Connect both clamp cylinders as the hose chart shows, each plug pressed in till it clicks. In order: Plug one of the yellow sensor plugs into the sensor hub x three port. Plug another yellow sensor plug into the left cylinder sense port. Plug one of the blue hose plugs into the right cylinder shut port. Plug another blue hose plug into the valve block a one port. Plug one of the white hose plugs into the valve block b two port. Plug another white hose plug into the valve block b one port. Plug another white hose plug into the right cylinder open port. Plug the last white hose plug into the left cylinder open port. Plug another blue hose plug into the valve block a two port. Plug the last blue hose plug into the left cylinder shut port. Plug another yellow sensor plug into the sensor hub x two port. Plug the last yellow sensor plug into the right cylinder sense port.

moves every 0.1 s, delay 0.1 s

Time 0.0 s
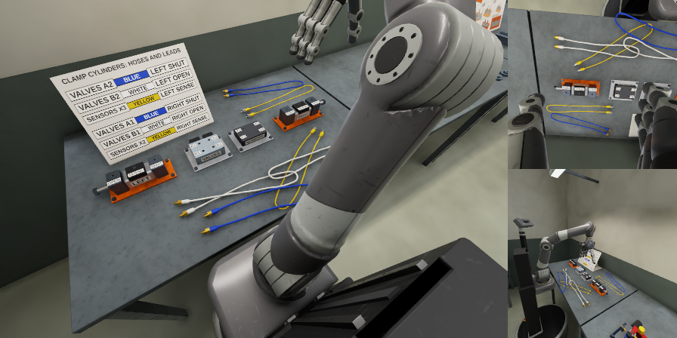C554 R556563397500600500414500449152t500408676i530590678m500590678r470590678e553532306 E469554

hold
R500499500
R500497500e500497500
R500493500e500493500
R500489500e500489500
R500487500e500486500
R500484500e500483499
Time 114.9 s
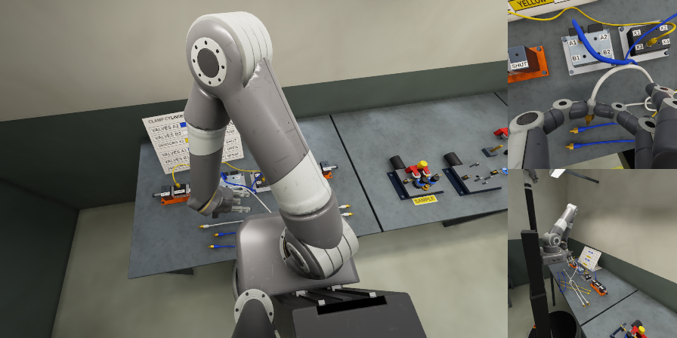C562 R475708322508594532599495491006t500482657i530594676m500511659r470601674e497550322 E493562

R504500508511500498500
R505501510513499498500
R505502513515499498500t500513492m500482491e473517493
R506502519521499497500e461527488
R507503525527498496500e448539479
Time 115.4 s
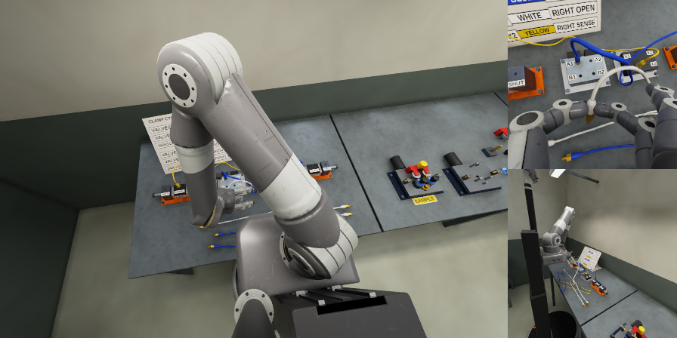C562 R478708329511583554599493490006t500482657i530594676m500511659r470601674e485555318 E493562

R507504527530498496500
R506505529532498496500
R506507529531497496500
R506509527529497496500t500513493m500479487
R505516523522498497500
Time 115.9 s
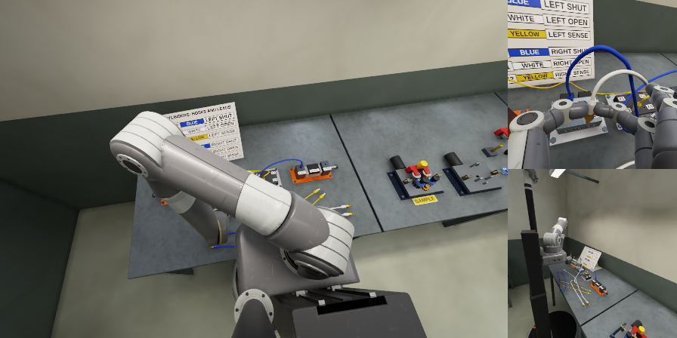C562 R482710345513542590599490490006t500482657i530594676m500511660r470601674e457582304 E493562

R503523519514498498500e483558488
R503524512507499499500
R502520505
R501512500
hold
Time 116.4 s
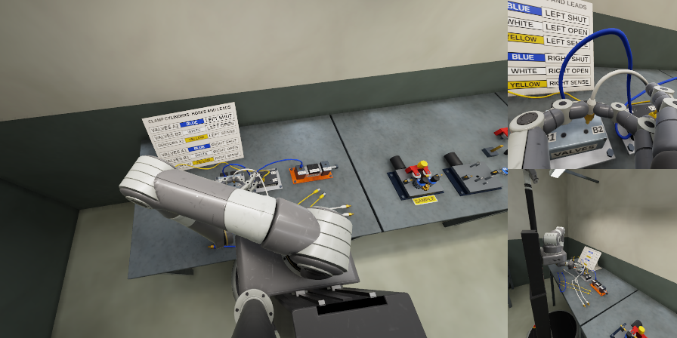C562 R483720352512525596599489490006t500482658i530594676m500511660r470601674e448608297 E493562

hold
R500500501
hold
hold
hold
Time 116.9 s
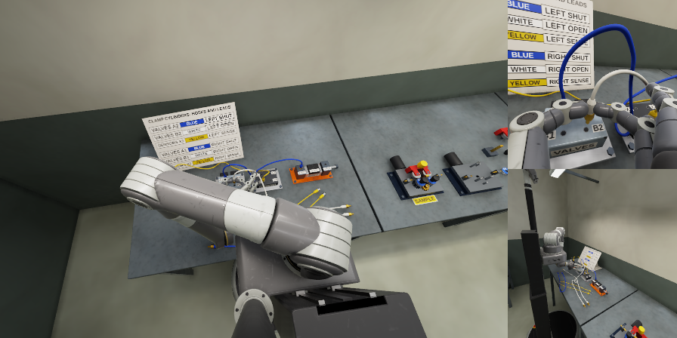C562 R483721352512525596599489490006t500482658i530594676m500511660r470601674e448609297 E493562

hold
hold
hold
hold
hold
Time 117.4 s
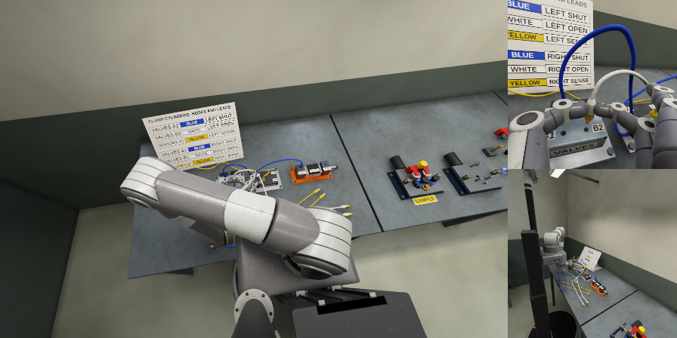C562 R483721352512525596599489490006t500482658i530594676m500511660r470601674e448609297 E493562

hold
hold
hold
R500501499
R500503498
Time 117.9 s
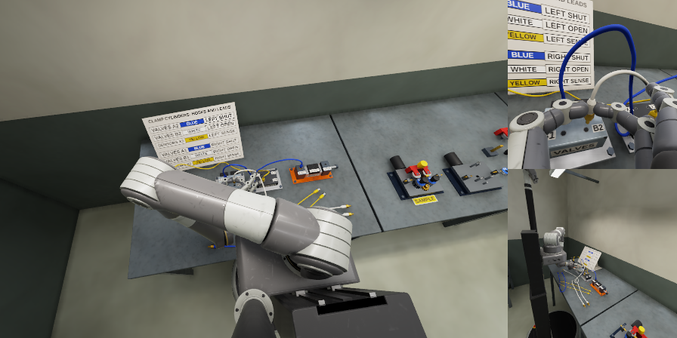C562 R483721352512525596599489490006t500482658i530594676m500511660r470601674e448609297 E493562

R499504497500500499500
R499505497
R500505498500500499500
R501505500
R500505500
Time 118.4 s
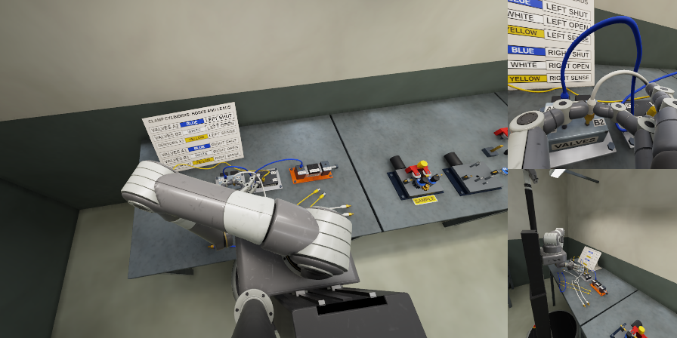C562 R483723351513525596599488490006t500482658i530594676m500511660r470601674e447612296 E493562

R500505500
R500504499
R500503497
R500502496
R500502495
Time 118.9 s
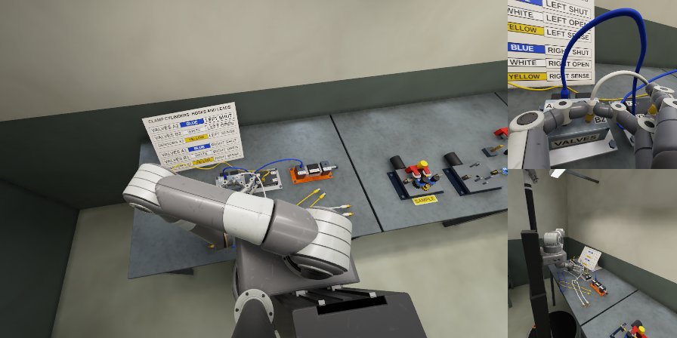C562 R483725351513525596599488490006t500482658i530594676m500511660r470601674e447614295 E493562

R500503496
R500505497
R500507498
R500507499e501508503
R500508498
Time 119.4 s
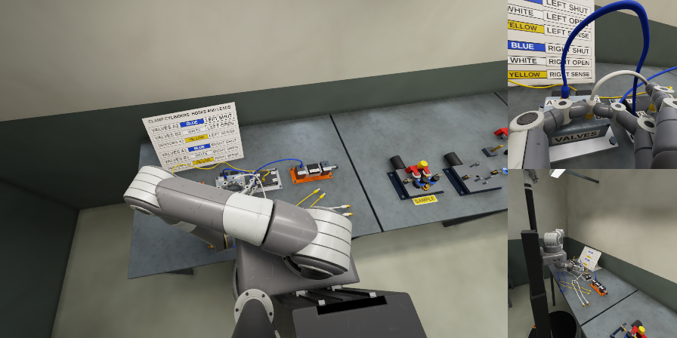C562 R483726350513524596599488490006t500482658i530594676m500511660r470601674e447615295 E493562

R500510499
R500511498
R500510499
R500511499
R500513499
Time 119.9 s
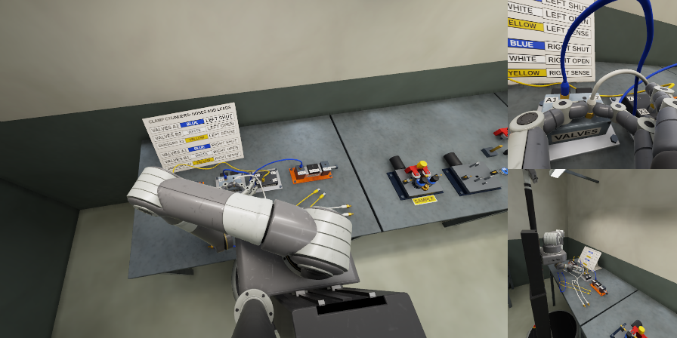C562 R483729350513524596599489489006t500482658i530594676m500511659r470601674e447618296 E493562

hold
R500500500499499499500
hold
R500501500
hold
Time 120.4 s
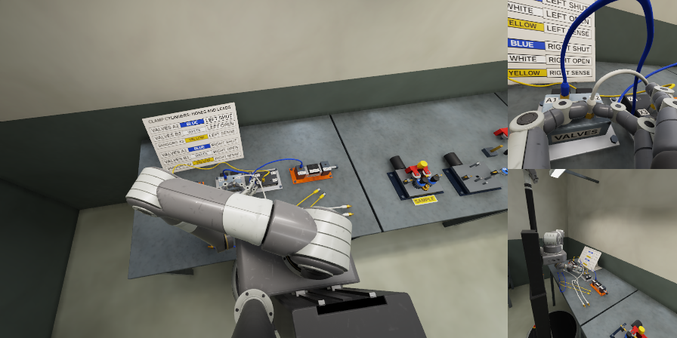C562 R483728350512524596599489490006t500481658i530594676m500510659r470601674e447617295 E493562

hold
hold
R500502498499500499500i500502500m500481489r500501499
Rt500507495i500511495m500492494r500509494
Rt500497499i500522488m500506499r500514491
Rt500492501i500518489m500513501r500516489
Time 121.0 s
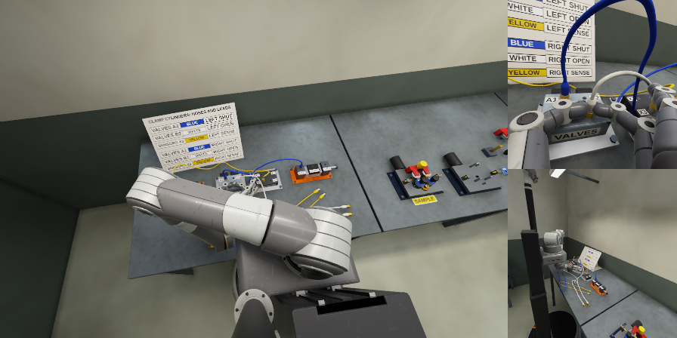C562 R483729350513524596599488490007t500481658i530600674m500511659r470605671e447618295 E493562

Rt500491501i500518487m500514501r500515489
R500499498t500494500i500513489m500510501r500511491
R499493491i500509493m500503500r500507494
R498485482t500500499
R497469478r500503497e499471491
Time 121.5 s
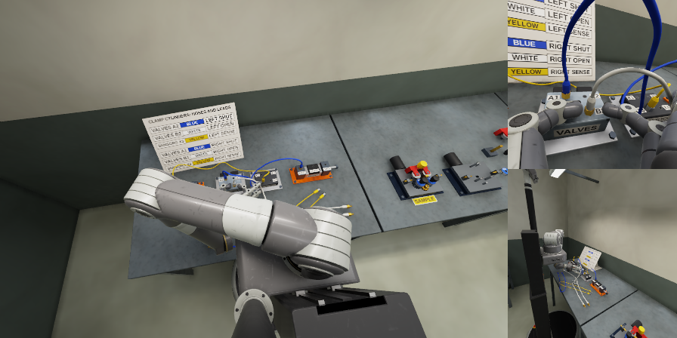C562 R483727346513525596599488490028t500473658i530625657m500525660r470623659e447617294 E493562

R496454479500501500500e502453493
R497447485498507501500e510438503
R499448490496514501500e520431515
R504454495494521501500r500504496e529435527
R510461498493527502500r500505495
